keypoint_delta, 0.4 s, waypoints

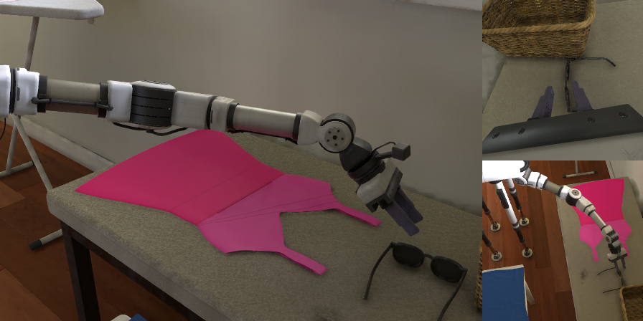R 325 538 806, 65 69 -30, -43 1 -90, 36. Camera 1140, 0 45 89, 100 0 0

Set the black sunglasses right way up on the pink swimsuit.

R508550499499500493494500495
